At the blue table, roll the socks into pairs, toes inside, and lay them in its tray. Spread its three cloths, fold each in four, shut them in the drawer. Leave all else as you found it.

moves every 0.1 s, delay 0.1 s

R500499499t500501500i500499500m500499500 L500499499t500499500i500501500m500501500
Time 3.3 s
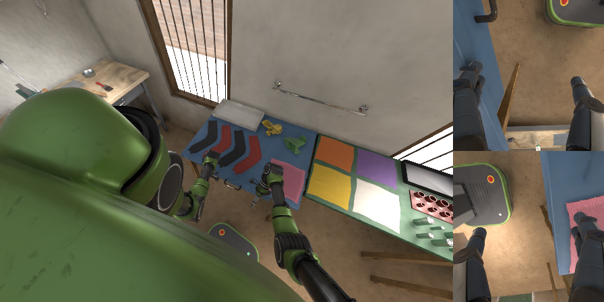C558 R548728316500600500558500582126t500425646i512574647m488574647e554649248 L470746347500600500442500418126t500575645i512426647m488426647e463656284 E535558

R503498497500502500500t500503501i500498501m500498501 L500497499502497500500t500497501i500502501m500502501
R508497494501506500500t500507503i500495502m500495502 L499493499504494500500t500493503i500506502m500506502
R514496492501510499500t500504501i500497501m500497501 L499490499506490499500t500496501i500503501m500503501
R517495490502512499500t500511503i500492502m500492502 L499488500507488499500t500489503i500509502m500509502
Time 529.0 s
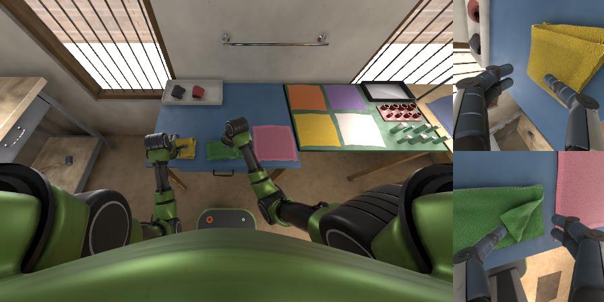C564 R514683351538591519592461500067t500457646i512542647m488542646e545650264 L430681353497568573516572433045t500532646i512469647m488470647e444653241 E500563

R494501504494519502500t500499500m500501500 L488498505500494499500
R495501503494518502500t500499500i500501500 L489498505500494498500
R496501503495517502500t500499500i500501500m500502500 L490499505500494498500
R497502503495517502500t500499500 L490499504500494499500
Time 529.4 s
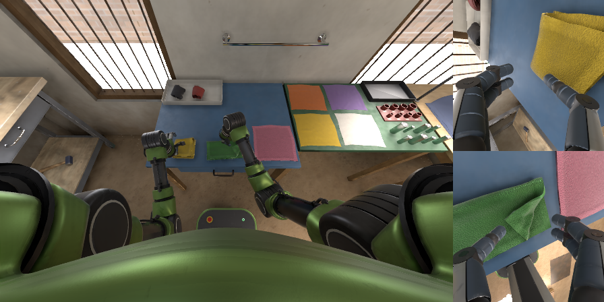C564 R512684352538592504591463482069t500456646i512542647m488542646e542648270 L426680355493569572522572434045t500532646i512469647m488470647e444653244 E500563

R497502502495516502500t500499500i500501500 L490499504500494499500
R498502502496516502500i500501500 L490499504499494499500
R499503501496515502500 L490499504499495499500
R499503501496514501500i500501500 L491499504500495499500
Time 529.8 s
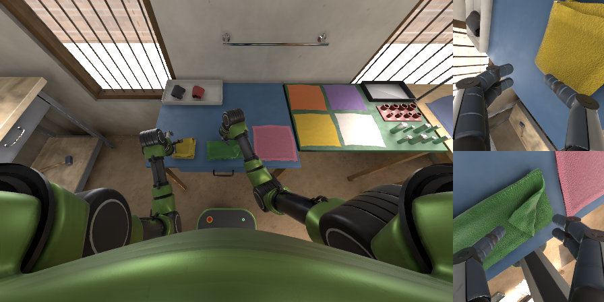C564 R511685353536593491587463466071t500456646i512543647m488544646e540647274 L422680356489569571528571435045t500532646i512469647m488470647e443653247 E500563

R500505500496512501500 L492499504500496499500t500499500i500501500m500501500
R500512500 L492499504500496499500
R501519500 L493499503500496499500
R500516499 L495499501
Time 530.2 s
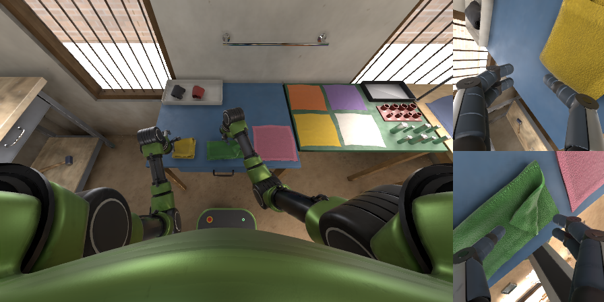C564 R511688353533593483582462457071t500456646i512544647m488544646e540646277 L419680358486570570532570437044t500531646i512470647m488470647e442653249 E500563

R501509499 L498499500
hold
hold
hold
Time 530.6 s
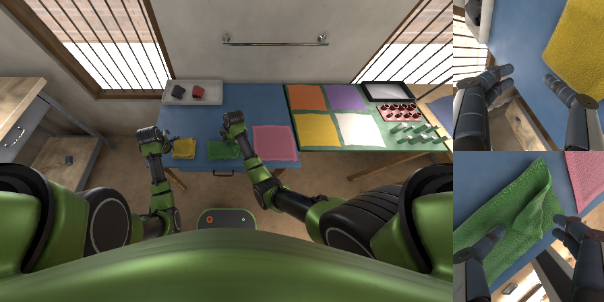C564 R511691353533593483582462457071t500455646i512544647m488544646e540646276 L418680358485570570533570437044t500531646i512470647m488470647e442653250 E500563

R503500498
R505500496
R508501494
R509501493
R510501493
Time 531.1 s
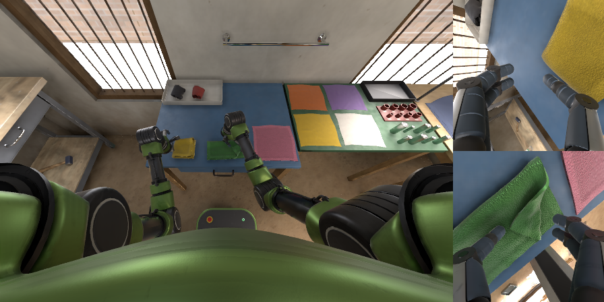C564 R513692352533593483582463457071t500455646i512544647m488544646e541647275 L418680358485570570533570437044t500531646i512470647m488470647e442653250 E500563

R511500493
R512500493
R512500492t500499500
R512499492
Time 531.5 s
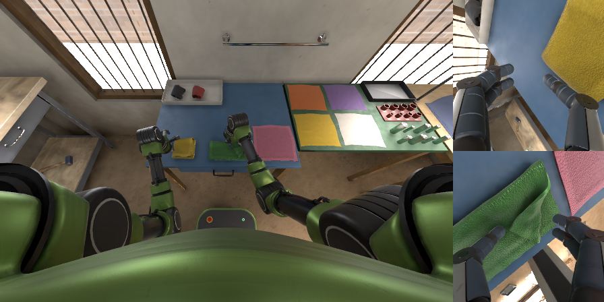C564 R516692350533593483582463457071t500455646i512544647m488544646e543648273 L418680358485570570533570437044t500531646i512470647m488470647e442653250 E500563

R513499491
R513499491
R513500492
R512500492
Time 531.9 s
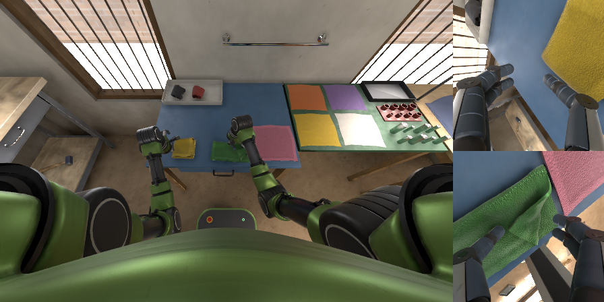C564 R521692347533593483582463457072t500454646i512544647m488544646e545649269 L418680358485570570533570437044t500531646i512470647m488470647e442653250 E500563

R511500492t500501499
R511499493
R510499494
R509500494
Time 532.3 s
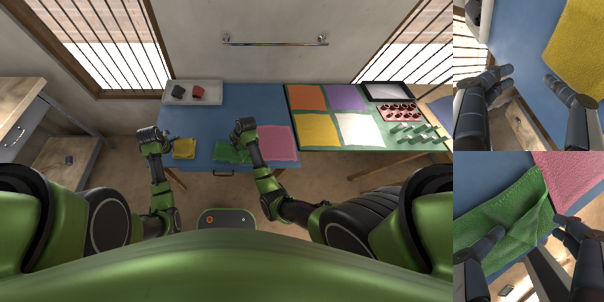C564 R524692345533593483582463457072t500455645i512544647m488544646e546650266 L418680358485570570533570437044t500531646i512470647m488470647e442653250 E500563

R508500494
Rt500500501
hold
hold
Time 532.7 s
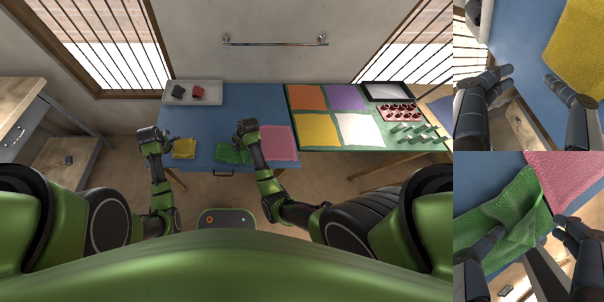C564 R527692343533593483582463457072t500455645i512544647m488544646e548651264 L418680358485570570533570437044t500531646i512470647m488470647e442653250 E500563

R501499499
hold
L501499499500499500500
R501500499 L504499498499497498500
L507499498498495497500t500499500i500501500
R501500499500501501500 L510499497498494496500
